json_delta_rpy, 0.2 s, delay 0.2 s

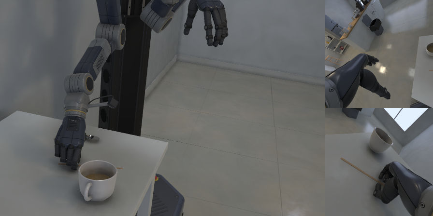R 362 -385 696, 6 -3 -100, 87 -49 7, 6, tips 17 32 106, 18 63 107, 6 44 74, -10 40 66, -21 39 60. L 422 -70 1076, 0 0 -100, -100 0 0, 96, tips 15 12 123, 21 -106 124, 4 -106 125, -13 -107 122, -28 -104 102. Camera 1261 -737 1292, -76 52 -38, 52 84 11

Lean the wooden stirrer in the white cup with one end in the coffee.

{"right": {"grip": 0.00, "index": {"index_x": 1.4, "index_y": -3.1, "index_z": 0.3}}}
